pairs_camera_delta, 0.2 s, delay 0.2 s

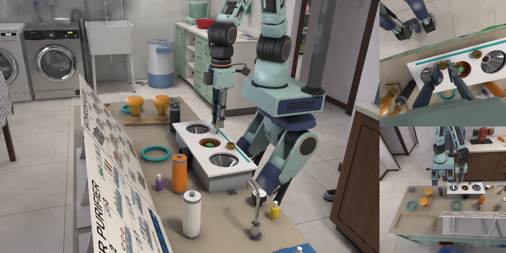R 95 -22 1077, -1 91 41, 31 39 -86, 24. Base. Camera 1361, 2 -91 -41

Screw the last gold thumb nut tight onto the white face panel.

position x=-1 y=+2 z=+1 rotation rx=-0.3 ry=-0.1 rz=+0.3 grip=-12 | base forward=+0 left=+0 turn_left=+0.0
